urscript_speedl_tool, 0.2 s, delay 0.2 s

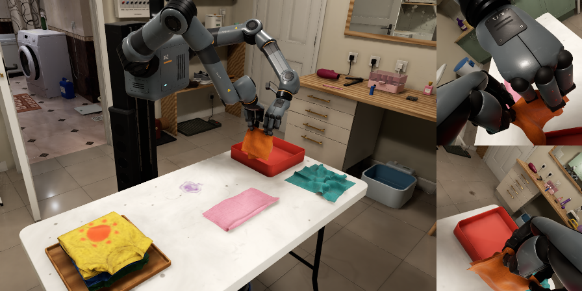R 160 520 1271, 8 100 -5, 49 0 87, 0, tips 17 45 121, 25 59 124, 6 56 124, -14 42 57. L 229 517 1232, -3 100 2, 49 0 87, 0, tips 18 -44 120, 25 -60 124, 6 -59 123, -14 -43 56. Base. Camera 735, 2 43 90, 100 -4 0

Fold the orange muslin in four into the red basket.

speedl(in_tool([0.040, 0.144, -0.003, 0.03, -0.01, 0.24]), a=5) # right
rq_move(254) # right
set_thumb([0.000, 0.000, 0.000]) # right
set_index([0.000, 0.000, 0.000]) # right
set_middle([0.000, 0.000, 0.000]) # right
set_ring([0.000, 0.000, 0.000]) # right
speedl(in_tool([0.043, 0.122, 0.002, 0.03, 0.02, 0.24]), a=5) # left
rq_move(255) # left
set_thumb([0.000, 0.000, 0.000]) # left
set_index([0.000, 0.000, 0.000]) # left
set_middle([0.000, 0.000, 0.000]) # left
set_ring([0.000, 0.000, 0.000]) # left
set_base([0.000, 0.000, 0.00])
